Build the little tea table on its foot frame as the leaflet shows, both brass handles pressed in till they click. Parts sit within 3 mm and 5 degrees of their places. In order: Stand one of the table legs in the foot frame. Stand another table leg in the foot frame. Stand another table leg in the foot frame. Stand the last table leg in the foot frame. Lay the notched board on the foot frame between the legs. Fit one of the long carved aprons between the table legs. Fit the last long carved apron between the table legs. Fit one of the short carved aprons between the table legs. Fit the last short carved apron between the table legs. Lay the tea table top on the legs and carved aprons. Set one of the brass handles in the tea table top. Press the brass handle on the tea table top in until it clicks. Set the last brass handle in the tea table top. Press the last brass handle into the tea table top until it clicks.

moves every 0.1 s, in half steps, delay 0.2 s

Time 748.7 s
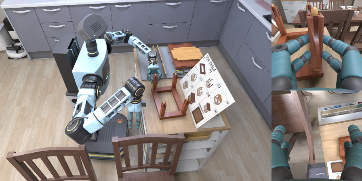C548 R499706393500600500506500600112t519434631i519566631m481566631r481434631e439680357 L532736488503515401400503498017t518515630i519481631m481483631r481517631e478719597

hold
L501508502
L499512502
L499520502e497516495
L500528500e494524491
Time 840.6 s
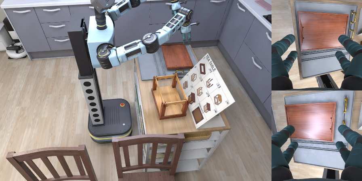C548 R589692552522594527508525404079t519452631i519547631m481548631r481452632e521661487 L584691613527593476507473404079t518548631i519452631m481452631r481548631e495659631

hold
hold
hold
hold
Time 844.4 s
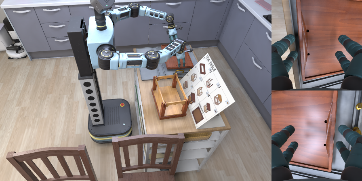C548 R589747551522594527508526404079t519452631i519547631m481548631r481452632e523687482 L585746613527593476507474404079t518548631i519452631m481452631r481548631e494682635

R497528497 L498528499
R496522499 L497522497
R496516501 L497516495
R495508505 L497508490
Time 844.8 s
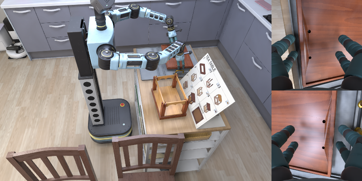C548 R589751551522594527507526404079t519452631i519547631m481548631r481452632e523689482 L584751613526594476507474404079t518548631i519452631m481452631r481548631e495685635

R496502509 L498502486e511494489
R495500514 L499498482e511492489
R495498514 L499496480e511494489
R495498514 L499498480m500504500e506502492
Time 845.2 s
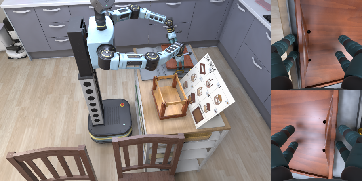C548 R589754552522594527507526404079t519452631i519547631m481548631r481452632e522690484 L584754612526594477507474404079t518548631i519452631m481451631r481548631e495685634

R497498511m500497500 L497498482500500500500i500501500
R496498507i500498500m500495500 Li500504500m500509501
Rm500493500 L497498488m500512502
Ri500495500m500491500 Li500508501m500514502
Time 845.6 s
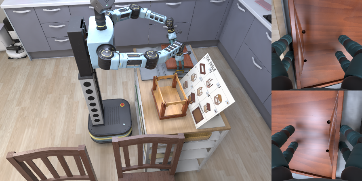C548 R589754554522594526507525403083t519452631i519551631m481553631r481452632e522690487 L585754610527594477507474404084t518548631i519447631m481444630r481548631e496684633

Rm500490501 Li500509501m500515502
Ri500493500m500489501 Li500511501m500517502
Ri500493501m500488502 Lm500519502
Ri500493501m500487502 L497496488i500513502m500520502
R495494503i500492501m500486502 L499492488m500521502
R495486503i500492501m500485501 L499486488i500514502m500522501
R495476503i500491501 L499476488i500514501m500523501
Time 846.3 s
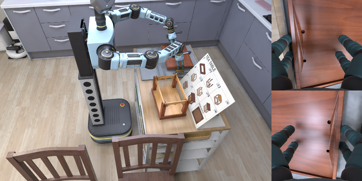C548 R589754555522594526507525403083t519452631i519551630m481553630r481452632e522690487 L584754610526594478507475403084t518548631i519447630m481445630r481548631e496684633

R495470503i500490501m500483501 L497470488i500515501m500523500
R493468506i500489501m500481501 L497468488m500523500
R491474506i500488501m500480501 L497476488m500523500
Ri500487501m500479501 Li500514500m500523500
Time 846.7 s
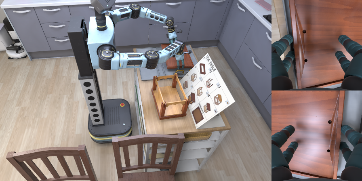C548 R589752554522594526507525403084t519452631i519552630m481554630r481452632e522689486 L585752610526594478507475403081t518548631i519450631m481448631r481548631e495683634

Rm500478501 L498490486m500523500
Ri500486501m500477501 Lm500523500
R494494508i500485501m500476501 Lm500523500
Rm500474501 Lm500524500
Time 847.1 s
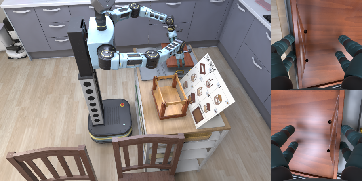C548 R589749554522594526507525403084t519452631i519552631m481554630r481452632e523688485 L585749610526594478508475403079t518548631i519452631m481450631r481548631e495682634

Ri500484501m500474501 Lm500524499
Ri500484501m500473501
R492490510i500484501m500473501 L498490486m500525499
R492482510m500472500 L498484484
R490470509i500484500 L495470483
R485458506m500472499 L490458478m500526499
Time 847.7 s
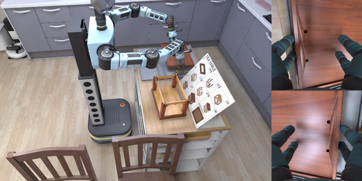C548 R589749554522594525507524403081t519452631i519549631m481552631r481452632e523688485 L585749610526594478508475403079t518548631i519452631m481450631r481548631e495682634

R474440496m500471499 L480440470
R463424487504498499500i500484500m500470499 L468424459
R447408473 L453410446m500527499
R436400463 L438400436498500499500
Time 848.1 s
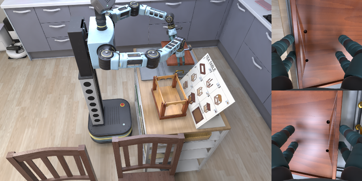C548 R588744553522594525507524403081t519452631i519549631m481551631r481452632e523685483 L584744610526594478508475403080t518548631i519452631m481450631r481548631e494680636

R429394457504496501500i500484500m500469498 L430394430498498499500m500528499
R426392453 L425390427i500514500
R424390454502496501500m500468498 L425390427
R425392452i500484500 L424392425496498499500m500529499
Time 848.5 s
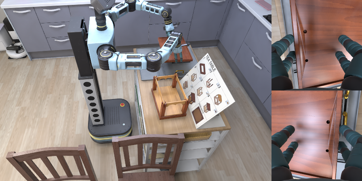C548 R579727545523594526508525403081t519452631i519549631m481551631r481452632e524678468 L573727601527594479508476403080t518548631i519451631m481450631r481548631e488673642

R427402445502496499500 L429404418e488458501
R433416433m500467497 L432416408m500530499
R441438416 L440438392m500531499
R447460402504496501500i500484500m500467497 L446458376496500501500i500515500m500532498
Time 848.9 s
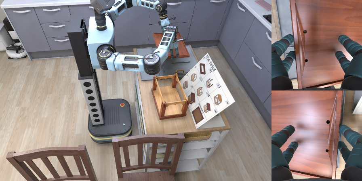C548 R567710535523594526509524403080t519452631i519548631m481550631r481452632e521671454 L562711591528594479510475404080t518548631i519451631m481449631r481548631e482667645

R454476390m500467497 L454476363496498499500
R459488383i500484500m500466497 L458488356i500516501m500533498
R460492378502498501500 L459492352
R460496378 L457494352496498499500i500517501m500534498e557470425
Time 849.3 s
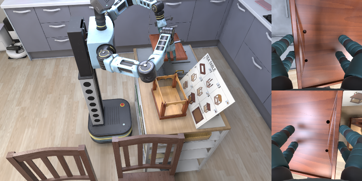C548 R560704517523594527511525404080t519452631i519548631m481550631r481452632e514669438 L553705573528594479511476404081t518548631i519450631m481449631r481548631e485661641

R460496378502496499500m500465496 L457494352m500534497e555466417
R460496378 L457496352i500517500m500535497
R460496378 L459496352495498497500
R462498380m500464496 L459496354i500518500m500536497
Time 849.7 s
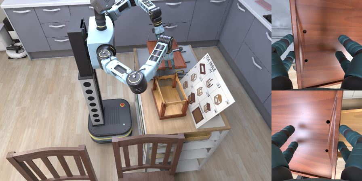C548 R555704497523594527512525404080t519452631i519548631m481550631r481452632e500672421 L548704553528594480512476404081t518548631i519451631m481449631r481548631e494657631

R468500380502498499500 L466496354m500536496
R479502381502496499500 L476500355495498497500m500537496
R494506384 L493504357i500518500
R511512385m500463495 L510510357i500518500m500537496
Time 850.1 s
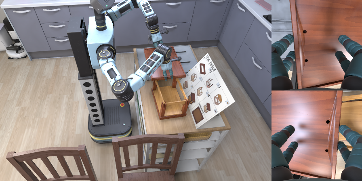C548 R549704472523593527513525404080t519452631i519548631m481550631r481452632e483675410 L542705528529594481513476404080t518548631i519451631m481450631r481548631e501652614

R528516387502498499500 L525514359493498498500
R537520389 L534518361i500518500m500538496
R537524399502498499500 L537522372
R533526415m500462495 L532526386m500539495
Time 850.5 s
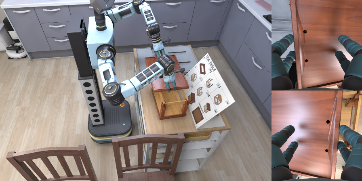C548 R552707450523593528515525404080t519452631i519548631m481550631r481452632e472676406 L544707506529594481514477404080t518548631i519451631m481450631r481548631e506653593

R523528440502498499500 L523526413i500519500
R516528467 L513526439
R506522492 L504520462m500539495
R500516508m500462495 L500514477495498497500m500539495
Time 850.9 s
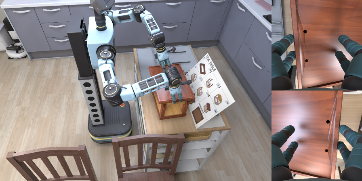C548 R558712434522593528516525404080t519452631i519548631m481549631r481452632e472677406 L550712490529594481514476404080t518548631i519452631m481450631r481548631e507658574

Rm500461495 L496506485m500540495
R496502516
hold
hold
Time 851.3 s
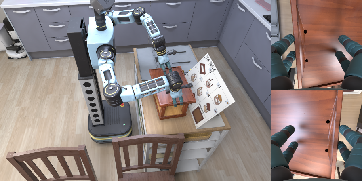C548 R559715432523593528516524404080t519452631i519548631m481549631r481452632e472677406 L551715488530594481515476404079t518548631i519452631m481450631r481548631e506661570

hold
Rm500460494 Lm500541495
L497496490
R497498519 Lm500541494
R497500521504498499500 L497498490
R499502521m500459494 L497500490
R500506523 L497504490495498497500i500517500
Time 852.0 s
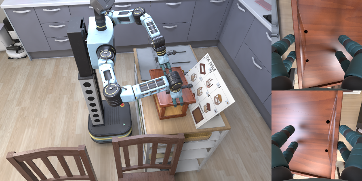C548 R559715431523593527516524404080t519452631i519548631m481549631r481452632e472677406 L551716488530593481515476404078t518548631i519453631m481451631r481548631e506661570

R499508521504498499500 L497508490m500541494
R497512521 L496510491
R497514519i500484501m500458494 L495512489
R495514520 L495512489i500516500
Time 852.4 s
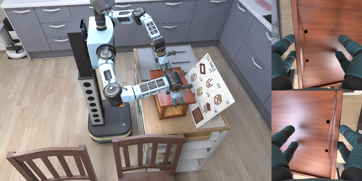C548 R560717432523593528517524404080t519452631i519548631m481549631r481452632e472677406 L551717488531593482515476404079t518548631i519453631m481451631r481548631e506661570

R497510519 L497510488
R497506519 L497506488
hold
Ri500485500 Lm500541494
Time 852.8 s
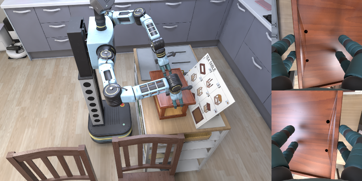C548 R560719432523593528517524404080t519452631i519548631m481549631r481452632e472678406 L551719488531593482515476404078t518548631i519453631m481451631r481548631e507662571

Li500515500m500541494
Rm500457493
Li500514500
R496500518t500496500i500489501m500461496r500496499 Lt500504500i500510501m500538496r500504500
R497500513i500490501 L496500493i500509501m500537497
R498500509i500491501m500462496 L495500497i500508501m500536497
R498500501i500492501m500463497r500498500 L495500505i500507501
